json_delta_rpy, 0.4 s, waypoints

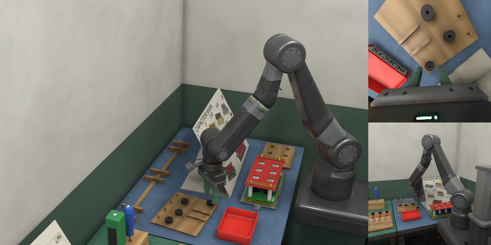R 457 196 825, 0 0 -100, 76 -65 0, 40. Base. Camera 108 1512 1766, 29 -85 -43, -94 -33 2

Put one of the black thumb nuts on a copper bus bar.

{"arm": {"position": {"x": 0.8, "y": 0.5, "z": -21.5}}, "base": {"forward": 0.1, "left": 0.0, "turn_left": 0.0}}
